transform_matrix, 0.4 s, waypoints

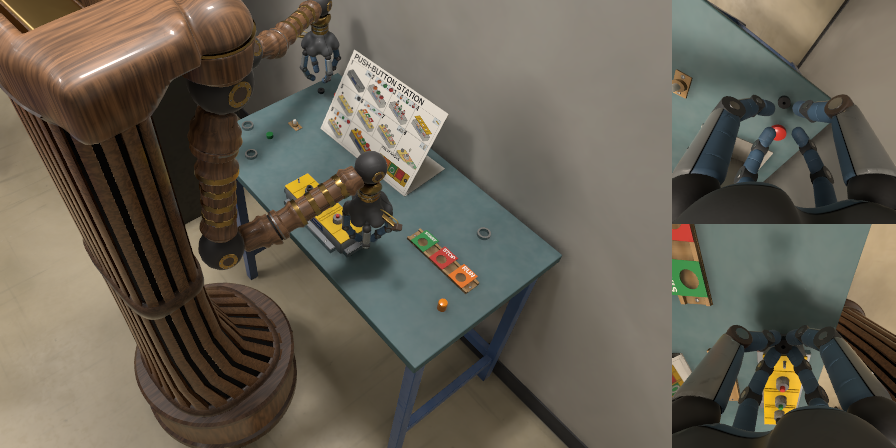R 389 -369 98, 0 -1 -100, -70 72 0, 18, tips 0 -20 178, 18 -1 178, 1 18 179, -20 0 178. L 801 279 89, 0 0 -100, 25 97 0, 43, tips 0 31 179, 31 0 179, 0 -31 179, -31 0 179. Base. Camera -389 -1063 1458, 43 45 -78, 73 -68 1
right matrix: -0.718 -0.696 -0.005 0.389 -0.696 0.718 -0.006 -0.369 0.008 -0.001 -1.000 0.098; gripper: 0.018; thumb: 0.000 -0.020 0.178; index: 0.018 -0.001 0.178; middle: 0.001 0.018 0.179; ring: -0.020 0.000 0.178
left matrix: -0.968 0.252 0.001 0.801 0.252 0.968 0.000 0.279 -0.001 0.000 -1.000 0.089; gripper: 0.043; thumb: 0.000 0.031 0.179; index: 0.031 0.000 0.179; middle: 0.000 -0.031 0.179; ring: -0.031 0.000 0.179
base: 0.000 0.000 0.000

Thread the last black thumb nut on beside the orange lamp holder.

right matrix: -0.379 -0.926 -0.001 0.388 -0.926 0.379 0.005 -0.311 -0.004 0.003 -1.000 0.102; gripper: 0.004; thumb: 0.000 -0.009 0.173; index: 0.002 0.000 0.169; middle: -0.001 0.000 0.169; ring: -0.004 0.000 0.169
left middle: 0.000 -0.032 0.179
